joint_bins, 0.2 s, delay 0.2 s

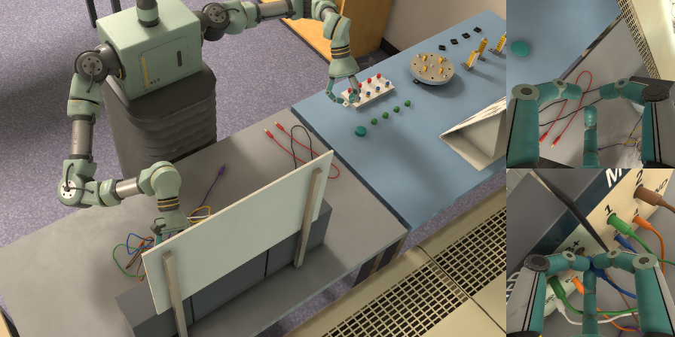R joints 52 35 -48 109 57 -120 -106, 634 -272 977, 70 -28 -65, -71 -28 -65, 9, tips 0 -10 133, 12 5 134, -12 6 134. L joints 62 81 -42 113 110 -93 -131, 491 448 1088, 55 -9 -83, 82 -12 56, 26, tips 0 21 133, 18 -10 133, -18 -11 133. Torso joints 382. Base. Camera 1300 -538 2317, -49 37 -79, 57 82 3

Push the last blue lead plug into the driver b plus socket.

128 128 128 128 128 128 128 0 128 128 128 127 128 127 130 128 127 128 128 128 128 128 128 128 47 128 128 128 128 128 128 128 128 128 128 128 128 128
